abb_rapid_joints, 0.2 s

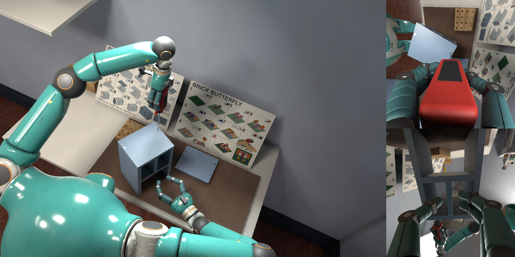R joints 54 94 -96 134 58 43 -97, 321 -163 164, 46 89 -1, -89 46 0, 30, tips 0 -24 145, 12 22 146, -12 23 146. L joints 138 23 -91 45 -50 105 51, 478 -51 432, -5 -2 -100, 100 -4 -5, 35, tips 0 25 145, 12 -27 146, -12 -27 146. Torso joints 468. Base. Camera -190 -337 1284, 58 12 -80, 38 -91 13
T_ROB_R: MoveAbsJ [53.9,94.5,-96.2,133.7,57.7,43.0,-96.7], vmax, fine, tool0;
T_ROB_R: g_MoveTo 29.6;
T_ROB_R: Set_thumb [0.0,-24.0,145.1];
T_ROB_R: Set_index [11.5,22.5,146.5];
T_ROB_R: Set_middle [-11.5,22.8,146.2];
T_ROB_L: MoveAbsJ [138.3,23.4,-91.1,45.5,-49.8,104.6,51.3], vmax, fine, tool0;
T_ROB_L: g_MoveTo 35.2;
T_ROB_L: Set_thumb [0.0,25.5,144.6];
T_ROB_L: Set_index [11.5,-26.8,146.0];
T_ROB_L: Set_middle [-11.5,-26.8,146.1];
Set_torso [468.3];
Set_base [0.0,0.0,0.0];

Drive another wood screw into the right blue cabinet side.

T_ROB_R: g_MoveTo 30.0;
T_ROB_R: Set_thumb [0.0,-24.3,144.9];
T_ROB_R: Set_index [11.5,23.0,146.4];
T_ROB_R: Set_middle [-11.5,23.2,146.3];
T_ROB_L: MoveAbsJ [138.4,23.3,-91.0,45.4,-49.8,104.7,51.3], vmax, fine, tool0;
T_ROB_L: g_MoveTo 20.0;
T_ROB_L: Set_thumb [0.0,-9.8,128.3];
T_ROB_L: Set_index [11.5,3.0,134.7];
T_ROB_L: Set_middle [-11.5,3.1,135.0];
